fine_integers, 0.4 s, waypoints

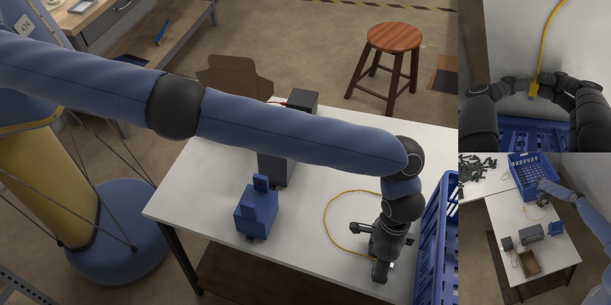R 966 -645 2, 0 -1 -100, 44 90 -1, 11, tips 0 -19 159, 15 15 160, -15 15 160. Base. Camera 661 -994 894, -2 66 -75, 99 -11 -12
96643,-64509,205,-7039,-30584,118,1120,0,-1881,15863,1517,1450,15969,-1517,1527,15979,0,0,0

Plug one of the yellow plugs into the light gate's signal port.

96652,-64499,4,-7039,-30576,129,1021,0,-2053,15854,1517,760,15984,-1517,1605,16066,5,11,9
